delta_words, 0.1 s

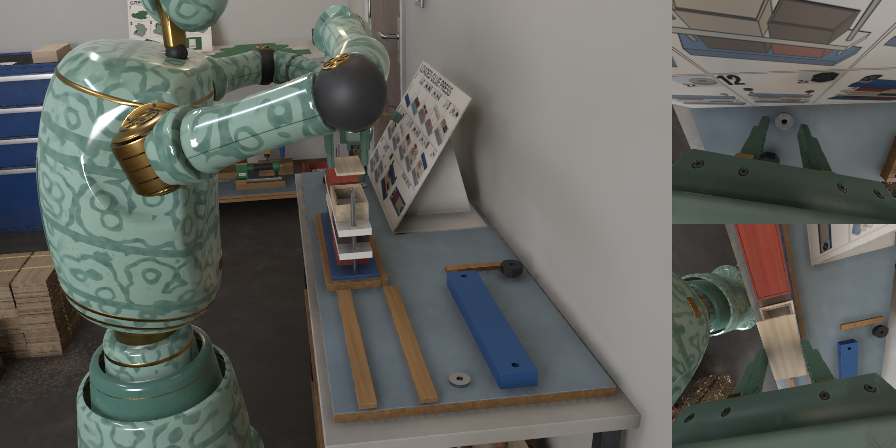R 3 356 1116, 0 100 0, 99 0 10, 47. L 36 522 1524, 0 100 1, -17 1 -99, 40. Base. Camera 572, -2 39 92, 100 5 0

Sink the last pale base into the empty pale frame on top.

R left 2 down 26 away 6 tipaway 1 close 7 L right 0 B500500500
